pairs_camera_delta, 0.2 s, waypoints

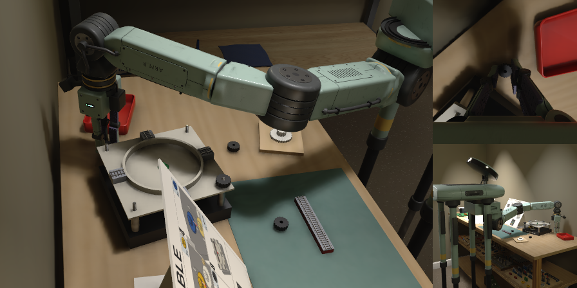R -237 -5 1039, -8 77 63, 30 -59 75, 24. Base. Camera 703, 7 -77 -63

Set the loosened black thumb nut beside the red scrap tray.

position x=-1 y=+9 z=+9 rotation rx=-0.3 ry=+2.6 rz=+2.1 grip=-24 | base forward=+0 left=+0 turn_left=+0.0
